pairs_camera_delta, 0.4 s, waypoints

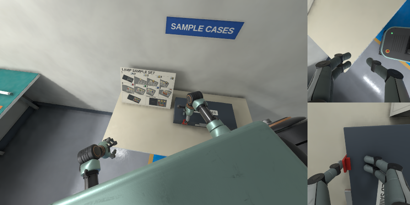R 234 104 892, -1 56 83, 14 -82 56, 46, tips 0 -43 145, 12 20 142, -12 19 142. L -254 276 756, 10 21 97, 45 86 -23, 36, tips 0 27 145, 12 -26 147, -12 -26 147. Base. Head -20 57. Camera 888, 0 -54 -84

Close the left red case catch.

R: position x=+1 y=+0 z=+0 rotation rx=+0.7 ry=+0.2 rz=+0.1 grip=+20 thumb thumb_x=+0 thumb_y=-2 thumb_z=+0 index index_x=+0 index_y=+23 index_z=+5 middle middle_x=+0 middle_y=+23 middle_z=+5 | L: position x=+1 y=-1 z=+1 rotation rx=-0.1 ry=+0.0 rz=+0.0 grip=+1 thumb thumb_x=+0 thumb_y=+0 thumb_z=+0 index index_x=+0 index_y=+0 index_z=+0 middle middle_x=+0 middle_y=+0 middle_z=+0 | base forward=+0 left=+1 turn_left=+0.0
